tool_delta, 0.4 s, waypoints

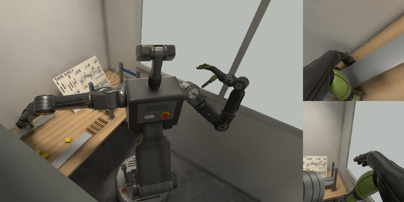R 348 616 880, -72 65 25, -25 -58 78, 96, tips 15 -12 123, 21 106 124, 4 106 125, -13 107 122, -28 104 102. L -752 1064 775, -1 100 0, 85 1 -52, 74, tips 15 -3 124, 24 -91 125, 7 -91 125, -10 -40 66, -22 -39 60. Base. Camera 1863, 6 69 72, 100 -8 0

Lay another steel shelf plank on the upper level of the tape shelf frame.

R500500500500500500500t500500500i500500500 L497497497499499506500t500500500i500501500m500500500r500500500l500500500
